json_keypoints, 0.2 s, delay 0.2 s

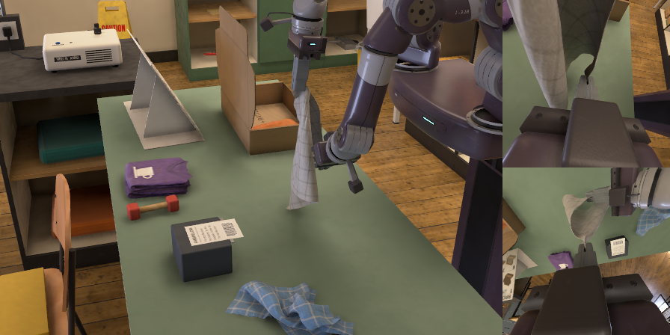R 420 -47 339, 11 0 -99, 4 100 0, 2. L 365 -12 151, -1 -76 -65, -100 1 1, 2. Base. Camera 847 1189 815, -22 -86 -47, -97 25 -1
{"right": {"points": [407.7, -46.7, 458.7, 420.0, -58.1, 339.4, 421.0, -36.4, 339.4]}, "left": {"points": [366.8, 79.4, 228.5, 354.5, -12.0, 150.9, 376.2, -12.2, 150.8]}, "base": [0.0, 0.0, 0.000]}

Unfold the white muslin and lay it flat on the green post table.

{"right": {"points": [401.3, -63.1, 457.2, 408.7, -73.6, 337.5, 413.8, -53.8, 337.8]}, "left": {"points": [365.1, 90.7, 248.0, 354.0, 7.6, 161.6, 374.0, 7.5, 161.5]}, "base": [0.1, -0.1, 0.000]}
